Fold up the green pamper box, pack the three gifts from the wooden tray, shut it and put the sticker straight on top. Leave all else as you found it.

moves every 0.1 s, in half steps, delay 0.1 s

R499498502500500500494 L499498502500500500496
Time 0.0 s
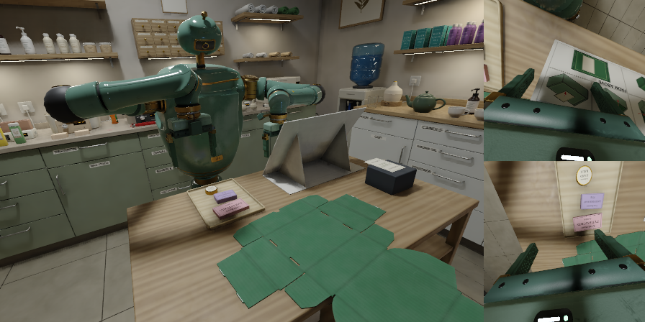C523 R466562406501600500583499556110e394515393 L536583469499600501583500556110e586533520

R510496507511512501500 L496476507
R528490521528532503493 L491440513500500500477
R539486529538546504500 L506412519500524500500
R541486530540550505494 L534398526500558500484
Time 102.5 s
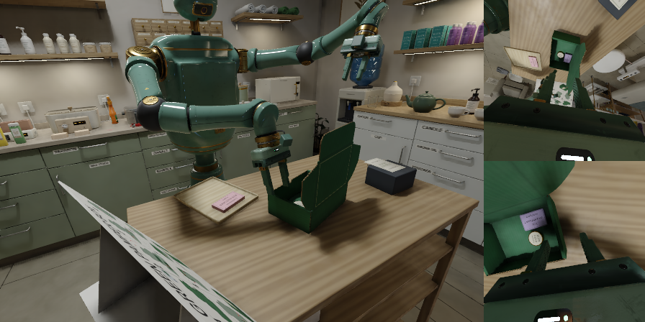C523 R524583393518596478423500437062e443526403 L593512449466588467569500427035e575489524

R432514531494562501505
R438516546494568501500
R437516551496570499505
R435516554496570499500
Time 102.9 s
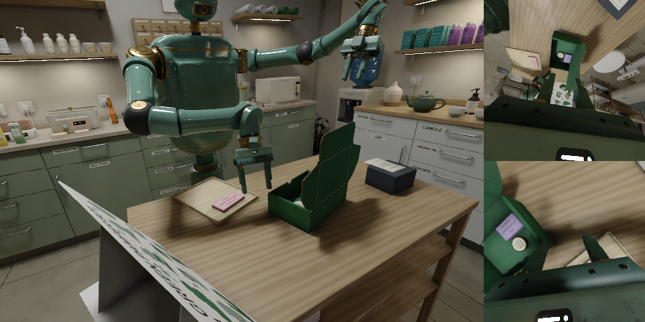C523 R509586400507595468403499477072e435528401 L593513449466588467569500427035e575489524

R435516557496570502505
R437516558496572502500
R438516556494570501505
R437516558494568501500
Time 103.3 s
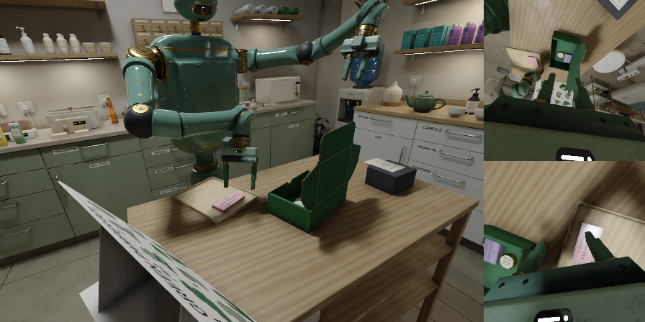C523 R495589412489594467404500529082e434530402 L593513449466588467569500427035e575489524

R442514554494564501500
R462508534496542502500
R486502512499516502500
hold
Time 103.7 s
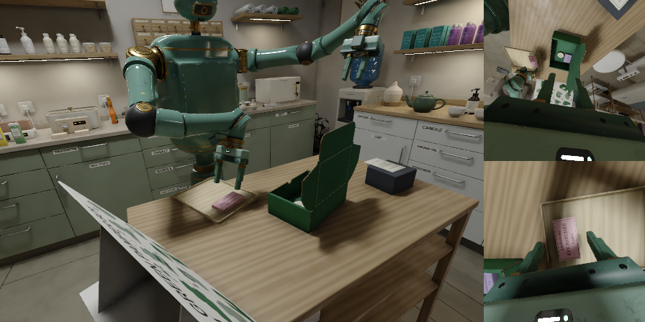C523 R486592420477592469421501562082e435529402 L593513449466588467569500427035e575489524

hold
R499540504502508501500
R500578507500514500500
R501578506
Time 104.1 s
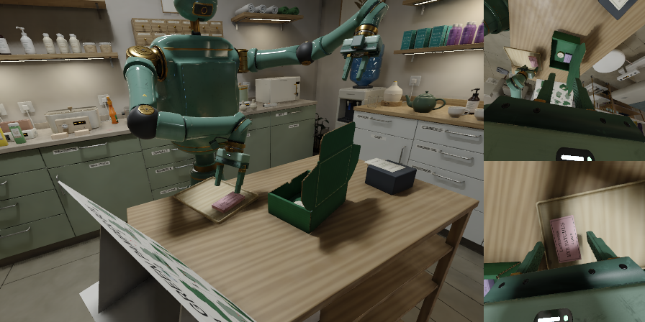C523 R486598421475592471424500565082e435531403 L593513449466588467569499427035e575489524

R499558502
R499530502
hold
hold
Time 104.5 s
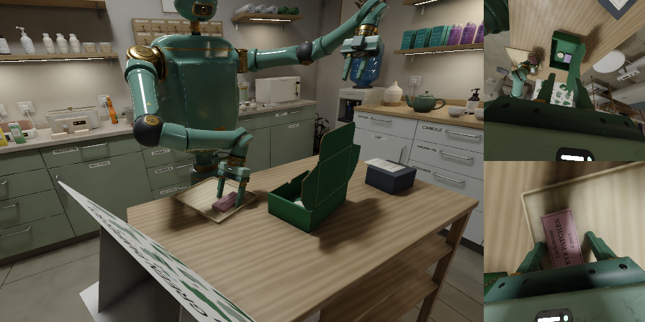C523 R486608421475592471426501567082e435538408 L593513449466588467569500427035e575489524

R499500502500500500468
hold
hold
hold
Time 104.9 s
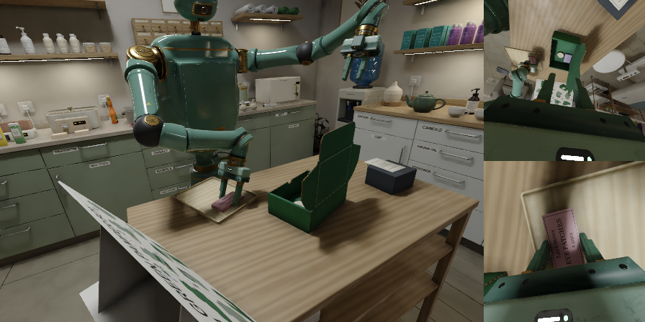C523 R486608421475592471426501567056e435538408 L593513449466588467569500427035e575489524

hold
R500500500500500500492
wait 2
R502448497500494500500
R509400492500484500500
R519396482502464501500
R528420473500444503500
